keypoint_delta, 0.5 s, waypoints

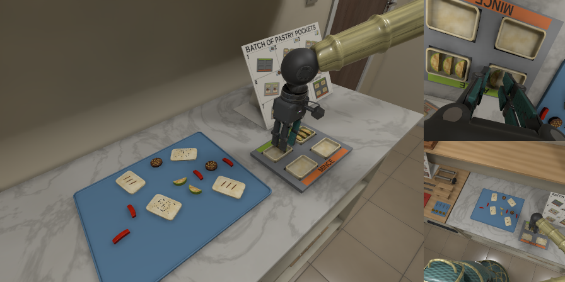R 197 449 517, -1 100 0, -80 -1 -60, 29. Base. Camera 499, -4 65 76, 100 6 0

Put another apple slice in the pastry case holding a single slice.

R431479474508499484491499517 B500500500
